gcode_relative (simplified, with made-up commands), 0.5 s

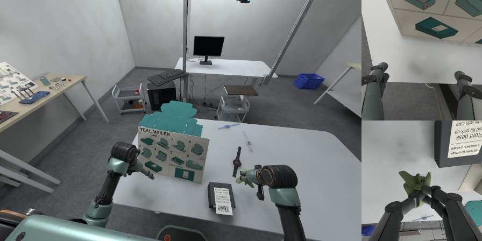R 418 -278 164, 34 0 -94, 0 100 0, 0, tips 0 -2 145, 12 7 145, -12 7 148. L 353 276 134, 0 0 -100, 0 -100 0, 126, tips 0 75 145, 12 -74 147, -12 -74 147. Base. Head 9 44. Camera 133 15 792, 71 11 -70, 16 -99 0

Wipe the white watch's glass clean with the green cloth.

T1 G91 G1 X0.3 Y0.1 Z-0.1
T2 G91 G1 X0.3 Y0.1 Z-0.1
M100 (base) -17.7 -50.0 1.3
